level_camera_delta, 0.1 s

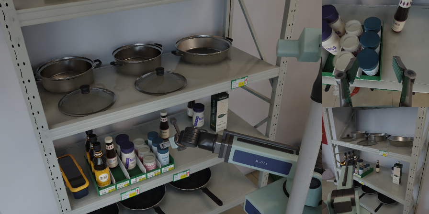R -4 919 1212, -41 62 67, 85 0 52, 69. Base. Camera 1075, -2 51 86, 100 5 0

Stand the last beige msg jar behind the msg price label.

R533498563502519501508
